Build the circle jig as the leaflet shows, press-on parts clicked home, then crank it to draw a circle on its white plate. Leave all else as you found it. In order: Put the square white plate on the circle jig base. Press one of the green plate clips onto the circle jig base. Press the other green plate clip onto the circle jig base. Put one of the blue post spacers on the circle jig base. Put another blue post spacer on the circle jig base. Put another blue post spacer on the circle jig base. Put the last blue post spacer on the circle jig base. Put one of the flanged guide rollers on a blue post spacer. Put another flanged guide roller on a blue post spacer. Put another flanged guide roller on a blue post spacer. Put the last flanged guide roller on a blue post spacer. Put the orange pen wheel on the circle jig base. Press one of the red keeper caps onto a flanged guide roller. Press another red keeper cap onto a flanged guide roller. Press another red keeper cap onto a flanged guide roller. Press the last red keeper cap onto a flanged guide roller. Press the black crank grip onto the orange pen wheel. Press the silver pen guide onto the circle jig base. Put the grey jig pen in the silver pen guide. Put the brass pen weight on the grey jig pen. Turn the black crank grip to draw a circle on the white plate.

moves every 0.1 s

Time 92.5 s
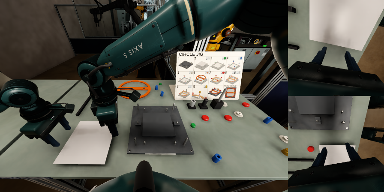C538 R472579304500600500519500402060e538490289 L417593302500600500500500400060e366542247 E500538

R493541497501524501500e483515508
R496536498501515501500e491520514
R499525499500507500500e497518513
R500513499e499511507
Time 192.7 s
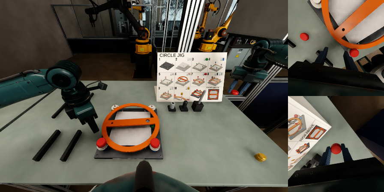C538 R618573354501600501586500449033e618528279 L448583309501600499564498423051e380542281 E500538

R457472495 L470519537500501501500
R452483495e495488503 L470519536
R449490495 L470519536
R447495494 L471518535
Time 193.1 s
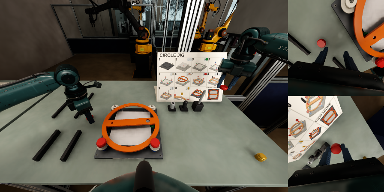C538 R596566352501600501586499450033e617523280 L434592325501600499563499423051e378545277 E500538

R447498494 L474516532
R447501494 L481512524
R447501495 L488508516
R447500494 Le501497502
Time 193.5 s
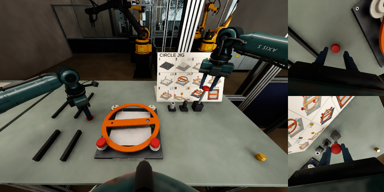C538 R573566349501600500586500450033e612521285 L426596334500600499563499423051e378547278 E500538

R447500494e482490514 L499501502
R447499494e479490516
R447499494e477494518
R447501494e474495518
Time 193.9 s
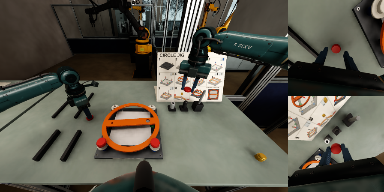C538 R549566347501600500586500450033e603518292 L426596334500600500563500423051e378546278 E500538

R448500495e472493517
R447500495e469494517
R447501494e466495517
R448505494
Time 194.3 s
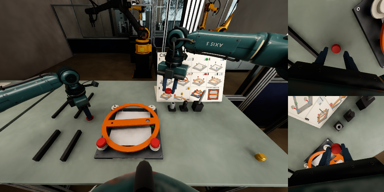C538 R526566344501600500586500450033e588516300 L426596334500600500563500423051e378546278 E500538

R453513495
R463527496
R474534497
R487531498
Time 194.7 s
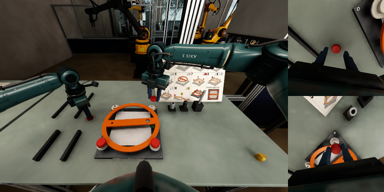C538 R511578343501600500586500450033e577519306 L426596334500600500563500423051e378546278 E500538

R496522499
R499511500
hold
hold
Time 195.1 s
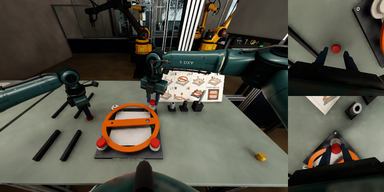C538 R511582343500600500586500450033e576522307 L426596334500600500563500423051e378546278 E500538

R499506501 L500508499
R498512501 L499516499
R498513501 L499518500
R500512500 L500515500
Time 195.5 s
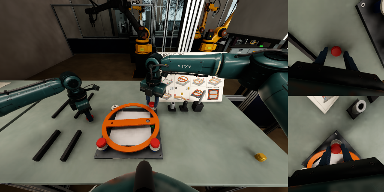C538 R510587343500600500586500450033e575524307 L426602334500600500563500423051e378548277 E500538

R501511500501500500500 L501509500
R500512500
L500501500
hold
R500503499
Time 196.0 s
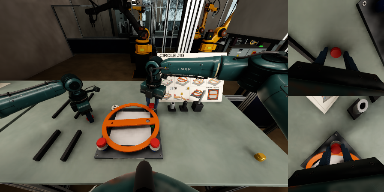C538 R510588343500600501586500450033e576525308 L426604334500600500563500423051e378549277 E500538

R500499499
R500498499
hold
hold
R500500500
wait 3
R500500500500500500513 L500501500500500500460
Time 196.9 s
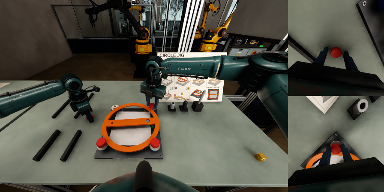C538 R510588343500600501586500450033e576525308 L426604334500600500563500423051e378549277 E500538

L500501500500500500460
L500501500500500500460
L500501500500500500462
hold
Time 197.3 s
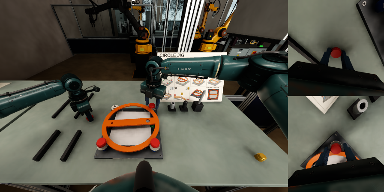C538 R510588343500600501586500450046e576525308 L426604334500600500563500423033e378549277 E500538

hold
R500495500 L500496500
R500483500 L500484500
R507476501499502500500 L506474502
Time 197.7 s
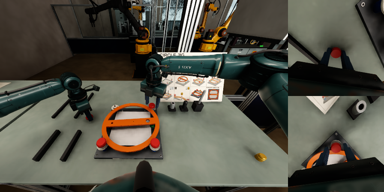C538 R510585343500600501586500450046e576524307 L426601334500600500563500423033e378548277 E500538

R525482504499508500500 L522472506
R541493507500513500500 L537475510
R550500508500515500500 L546479512
R551504509500515500500 L547483512
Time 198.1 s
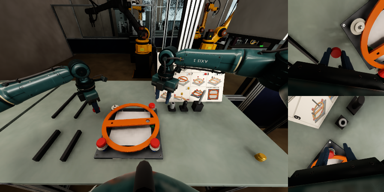C538 R526580345500600501577500436046e587522303 L440590338500600500563500423033e386545288 E500538

R551505509500516500500 L546484511e533491530
R551506508500516500500 L542486510e532490526
R550505508500515500500 L532489508
R545505508500514500500 L520493505
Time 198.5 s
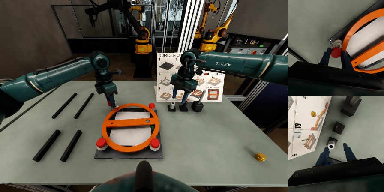C538 R548583349500600501559501420046e601525296 L458584342500600499563500423033e399542299 E500538

R534503506500511500500 L509496503
R522502503500507499500e508499493
R510501502
hold
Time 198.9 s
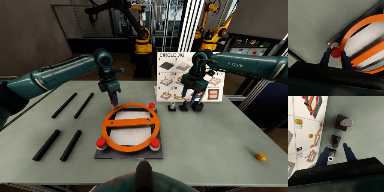C538 R559584351500600501550500413046e605525292 L461583343500600500563500423033e401541300 E500538

R500500500500500500500
hold
R500504500 L500503499
R499514500 L500509499
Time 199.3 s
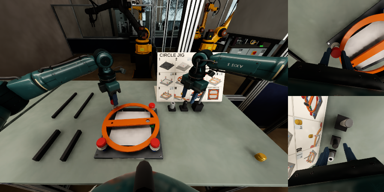C538 R559585351500600501550500413046e606525292 L461584343500600500563500423033e401542300 E500538

R499521500 L500513500
R499521501 L500513500
R500517500 L500511499
L500512500
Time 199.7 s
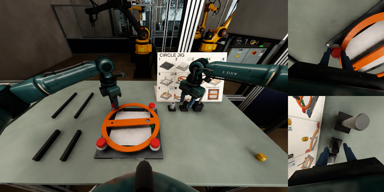C538 R559593351500600500550500413046e605529293 L461589343500600500563500423033e401544299 E500538

L500511500500500499500
R500500500
L500507500
L500502500
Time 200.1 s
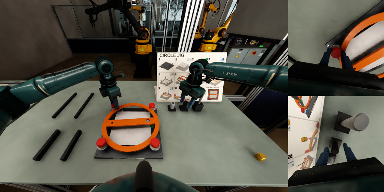C538 R559593351500600501550500413046e606529293 L460589343501600500564500423033e400545299 E500538

L500499500
hold
hold
hold
R500500500500500500460 L500499500500500500513
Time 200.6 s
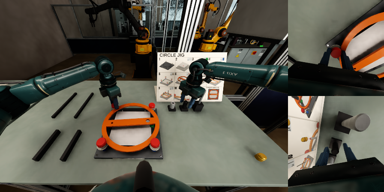C538 R559593351500600501550500413046e606529293 L460589343501600500564500423033e400545299 E500538

R500500500500500500460
R500500500500500500460
R500501500500500500463
hold
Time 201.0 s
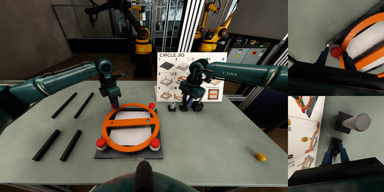C538 R559593351500600501550501413021e606529293 L460589343501600500564500423046e400545299 E500538

hold
R500499499 L500499500
R501490499 L500490500
R500477499 L499478499
